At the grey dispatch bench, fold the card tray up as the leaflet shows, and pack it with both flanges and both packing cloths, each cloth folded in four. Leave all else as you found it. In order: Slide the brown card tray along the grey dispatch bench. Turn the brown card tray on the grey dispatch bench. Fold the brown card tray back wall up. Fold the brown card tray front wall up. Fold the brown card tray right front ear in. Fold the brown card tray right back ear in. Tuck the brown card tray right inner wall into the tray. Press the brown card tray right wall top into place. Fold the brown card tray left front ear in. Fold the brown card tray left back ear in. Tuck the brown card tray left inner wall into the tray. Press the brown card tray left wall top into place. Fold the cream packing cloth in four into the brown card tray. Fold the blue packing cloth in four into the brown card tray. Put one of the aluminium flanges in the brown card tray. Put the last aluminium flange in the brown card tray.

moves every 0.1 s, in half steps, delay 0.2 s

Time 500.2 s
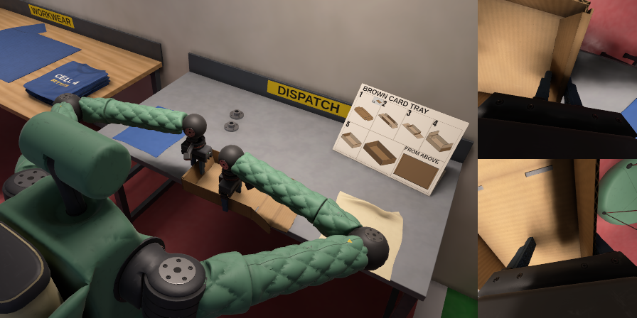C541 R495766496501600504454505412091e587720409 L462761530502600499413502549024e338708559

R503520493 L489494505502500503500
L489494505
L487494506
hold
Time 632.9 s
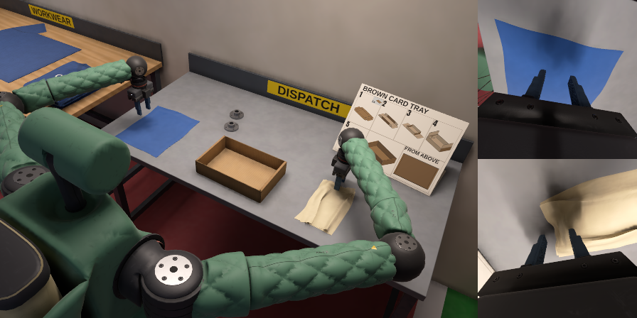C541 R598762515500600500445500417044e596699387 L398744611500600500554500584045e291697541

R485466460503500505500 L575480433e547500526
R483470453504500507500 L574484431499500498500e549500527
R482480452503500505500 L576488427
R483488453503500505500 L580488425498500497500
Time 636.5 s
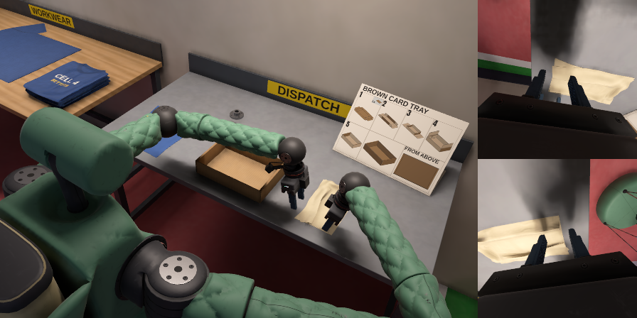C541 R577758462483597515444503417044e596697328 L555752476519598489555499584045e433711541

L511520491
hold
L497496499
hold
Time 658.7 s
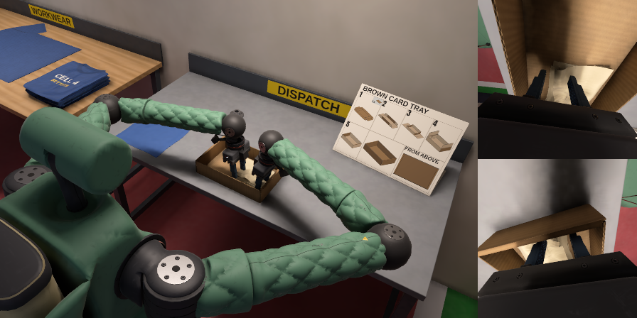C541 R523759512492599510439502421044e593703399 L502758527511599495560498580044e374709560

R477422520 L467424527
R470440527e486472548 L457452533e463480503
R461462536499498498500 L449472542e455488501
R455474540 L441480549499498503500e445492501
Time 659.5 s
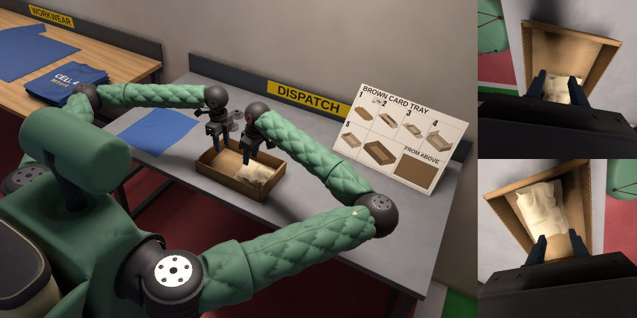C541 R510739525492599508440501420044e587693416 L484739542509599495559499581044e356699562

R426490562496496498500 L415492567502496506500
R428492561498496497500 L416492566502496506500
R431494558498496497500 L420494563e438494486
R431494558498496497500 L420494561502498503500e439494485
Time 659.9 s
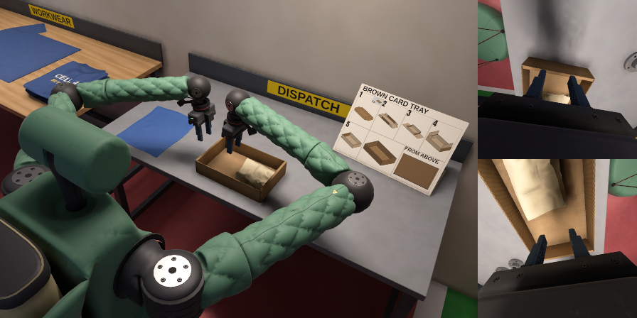C541 R494737539494600504443500418044e576691435 L465737557506600496556500583044e339697560

R434496556 L422496560502496503500e444498485
R436498555499498498500e432500575 L425498560502496503500e448504484
R439498556501498497500e433496569 L428498561502498503500e453502483
R435500558501498497500e424500570 L426500562502498503500e458500485
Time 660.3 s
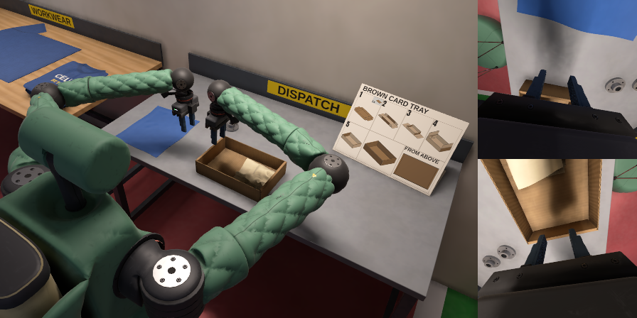C541 R479737552496600502445499417044e563690451 L448737571504600497555500584044e323696556

R435504558499498498500e423504568 L426502562502498503500e461500485
R435506558499496498500 L424504563502498503500e460504483
R437504557501496497500 L426504562e466504485
R437508554501498497500 L427506561502498503500e468506485
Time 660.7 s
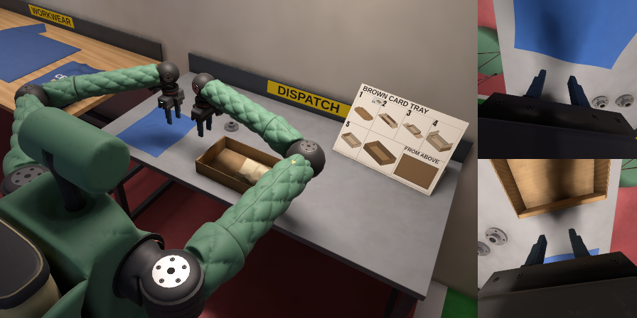C541 R465738565498600500446499416044e549689465 L432738585502600498553501585044e311695552

R436510555 L426508562504496502500e471504486
R439510553501498497500 L430510557e474506486
R439512548 L429510552501498502500e474504486
R439514546 L429512552
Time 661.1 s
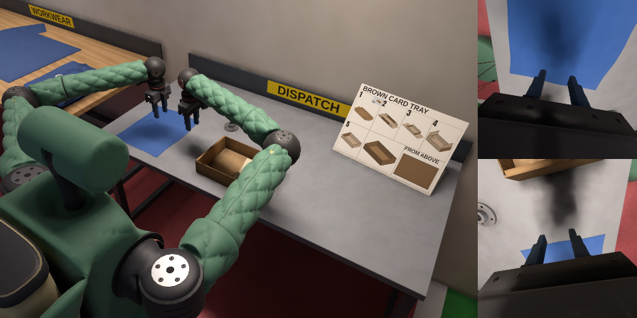C541 R452741578500600500447499415044e532688476 L416741599500600500552500586044e302694547

R443520541 L433516547
R445522537 L437520542
R448534530 L442534536
R456544525 L451546528
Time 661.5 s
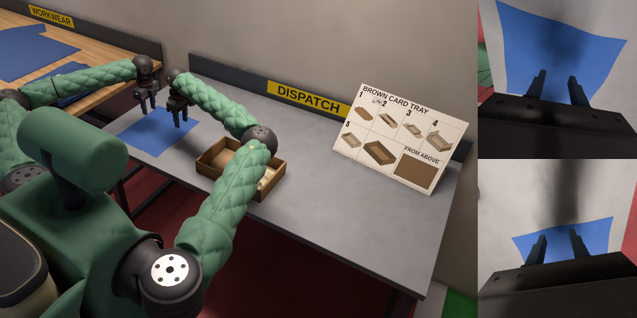C541 R439745588500600499448500415044e516690484 L401744610500600499551501586044e295695544

R468544517 L463544520
R476532511e446522517 L475534512
R488514503 L488516503e504502502
Le508502504
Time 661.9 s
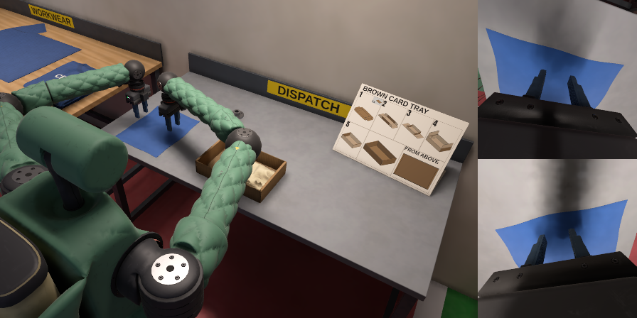C541 R430755593501600499448500415044e504696489 L391754617500600499551501586044e290697541

R502496496 L501494497
hold
hold
hold
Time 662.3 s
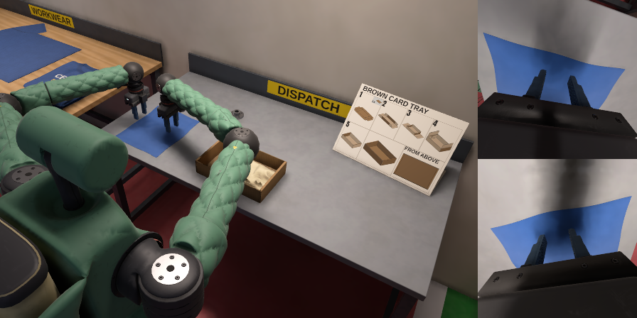C541 R429756593500600500448500415044e502696489 L390756617500600500551500586044e289697540

hold
hold
R502494496 L502494496
R506494494 L505494497
L505494497
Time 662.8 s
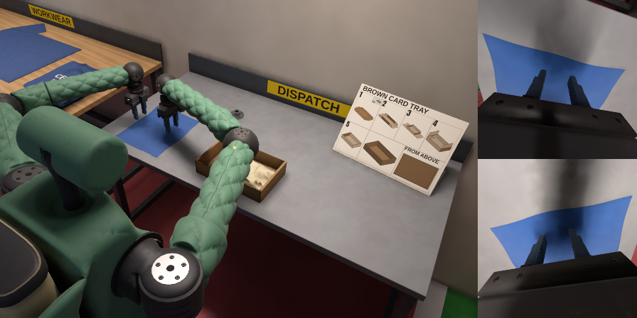C541 R429756594500600500448500415044e502696489 L390756617500600500551500586044e289697540

hold
hold
R499498496 L501498497
R501504497 L501504497
R501512497500500500496 L501510497501500502497
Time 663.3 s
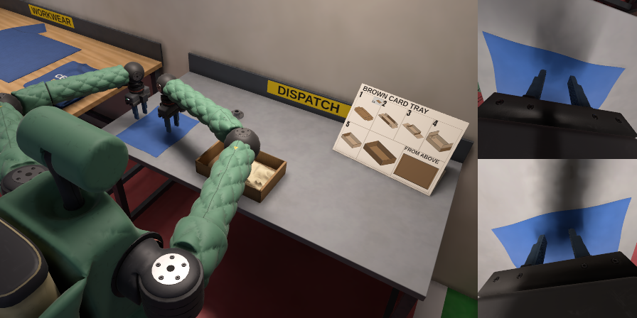C541 R430756593500600500448500415044e503696489 L391756617500600500551500586044e290697540

R502520499 L501518497
R502524499500498500494 L502524499500498500495
R502528499 L502528499
R500528500 L502526499
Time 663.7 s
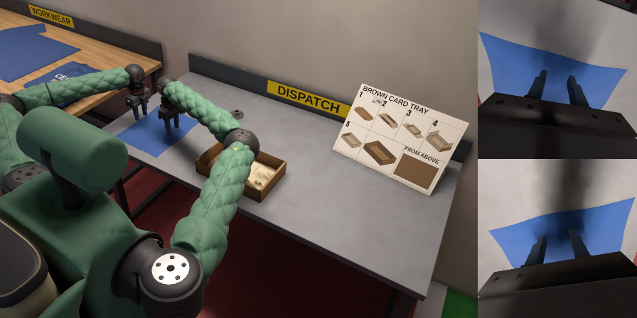C541 R430759593501600500448500415040e502697489 L391758617499600500551500586041e290698540

R502520499 L501520497
R501512497 L501514497
R501504497
L501498497
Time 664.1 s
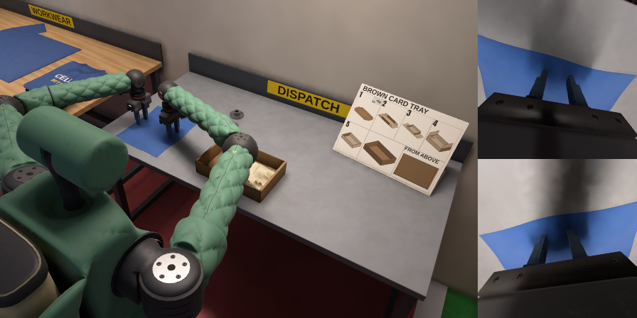C541 R430765594501600500449500414038e502701489 L391765617499600500551501586038e290700540

hold
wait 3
L499496498
hold
hold
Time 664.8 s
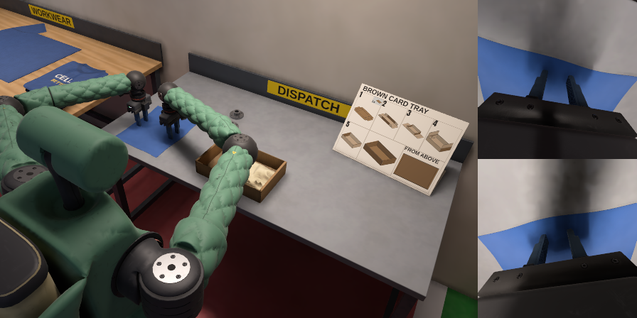C541 R430766594501600500449500414038e501702489 L391766617499600500551501586038e290700540

hold
R501498497
R501500497 L501500497
R499504496 L501504497
R499504496 L501504497
R501506497500500500497 L501506497500500500497
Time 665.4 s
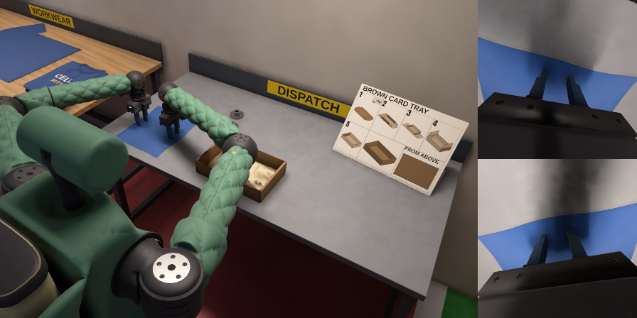C541 R430766594501600500449500414038e501702489 L390766617499600500551501586038e290700540

hold
L501504497
R501504497
R501504497500500500495 L501504497500500500496
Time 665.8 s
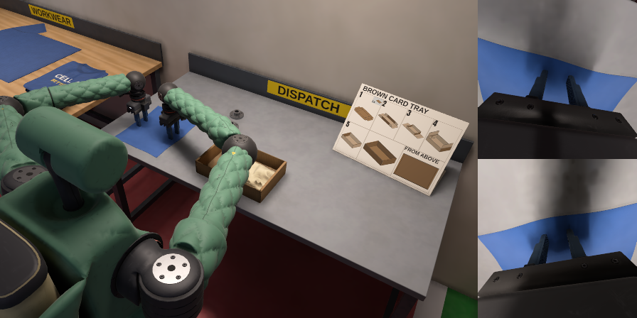C541 R430766594501600500449500414036e501702489 L390766617499600500551500586037e290701540

hold
hold
hold
R501504497500500500493 L501504497500500500493
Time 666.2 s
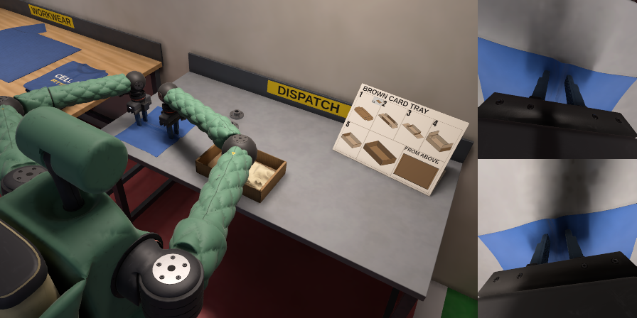C541 R430766594501600500449500414031e501702489 L390766617500600500551500586031e290701540

hold
R501502497
hold
R501504497500500500494 L501502497500500500494
hold
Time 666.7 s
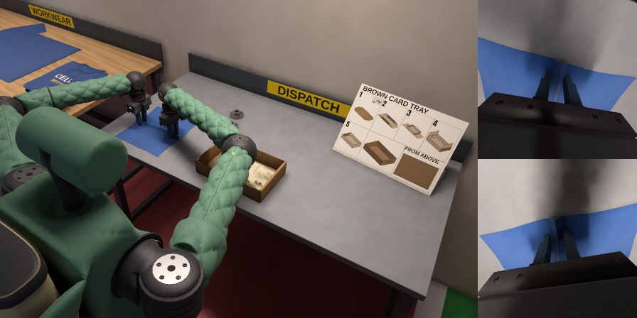C541 R430766594501600500449500414024e501702489 L391766617500600500550500586024e290701540

hold
R501502497 L501504497
R501502497500500500494 L501504497500500500494
hold
R501504497
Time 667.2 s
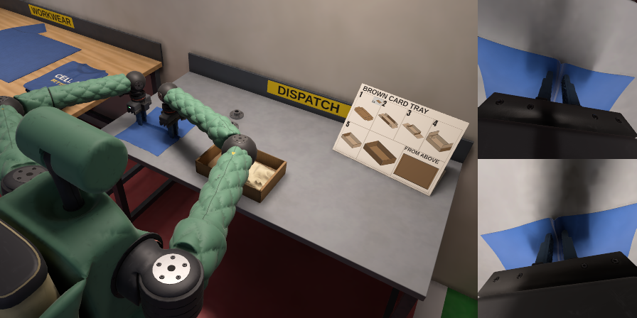C541 R430766594501600500449500414018e501702489 L391766617500600500550500586018e290701540

hold
R501504497500500500494 L501502497500500500494
R501504497500500500494 L501504497500500500494
R501504497500500500495 L501504497500500500495
hold
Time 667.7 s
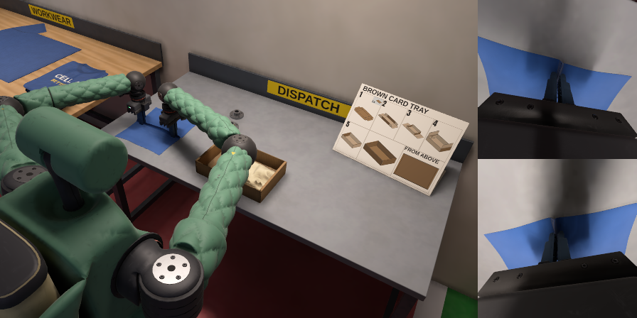C541 R430766594501600500449500414004e501702489 L391766617500600501550500586004e290701540

hold
hold
hold
hold
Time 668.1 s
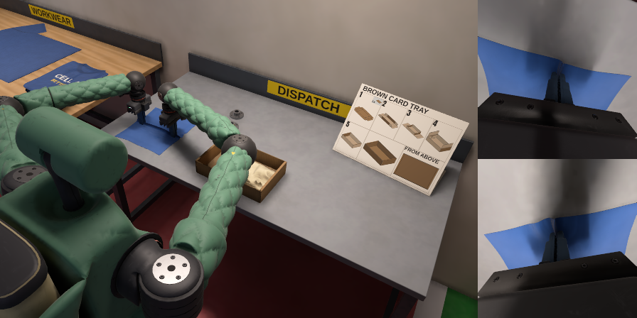C541 R430766594501600499449500414002e501702489 L391766618500600501550500586002e290701540

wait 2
R501492494 L499492496
R501480494 L499480496
R502466496 L502464496
R506454494 L505452497
R510450493501502502500 L509448496500502500500
R514450496 L515452497
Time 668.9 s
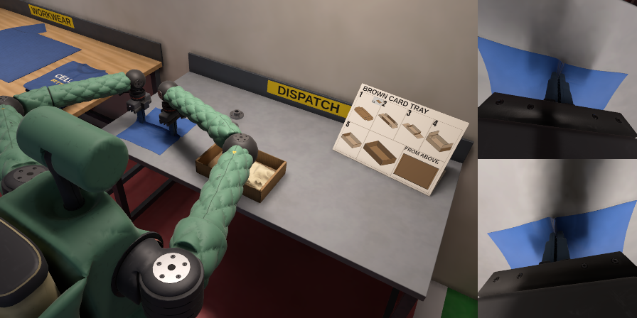C541 R430763594501600499449500414002e502701489 L391763618500600500550500586002e290700540

R517454496500502500500 L519454499
R517456496e489480505 L517456501500502500500
R517456496500502500500 L517454501
R517452496500502500500 L519452499500502500500
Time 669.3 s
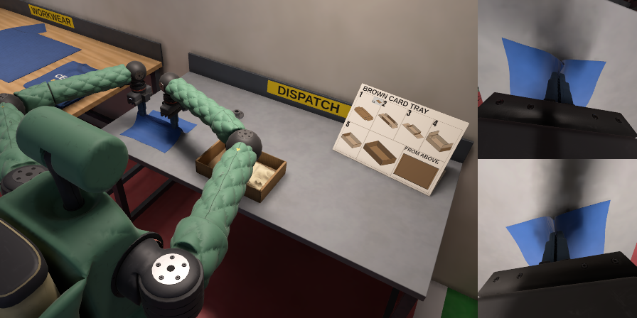C541 R433753593500600500448500415002e505696488 L394753617500600500551500586002e292698542

R517454496500502500500 L519452499501502502500
R519454497500502500500 L522454500501502502500e527492515
R521454498500502500500 L522456500500502500500e532486519
R521456498500502500500 L523456502500502500500e531492518
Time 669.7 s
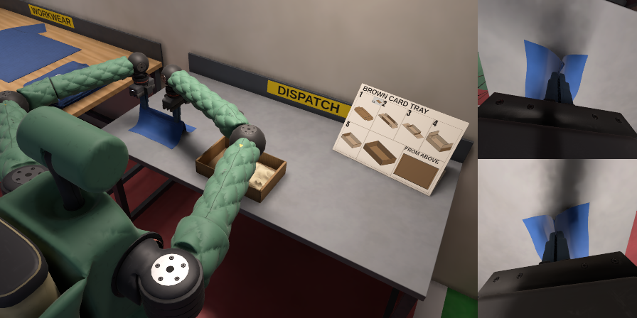C541 R436744593500600500447500415002e507691488 L397744618500600500553500585002e295696543

R522462497 L524460500500502500500
R525460498500502500500 L527460501500502500500
R528466498 L529468500
R529472497500502500500 L529472500500502500500
